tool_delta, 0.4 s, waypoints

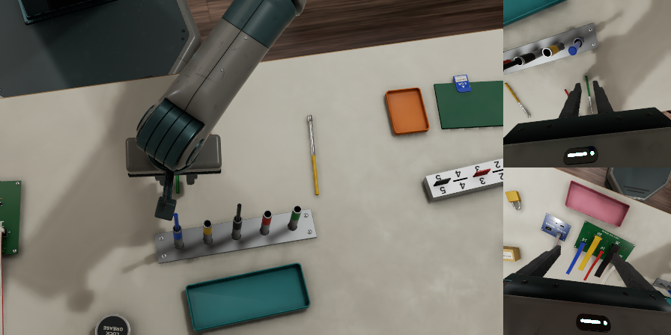R -498 1083 395, 0 100 0, 94 0 34, 128. L -56 1215 474, -1 99 17, -100 0 -6, 30. Camera 1258, 5 93 37, 100 -5 0

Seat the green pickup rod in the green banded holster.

R500500500500500500500 L505501528500500500487
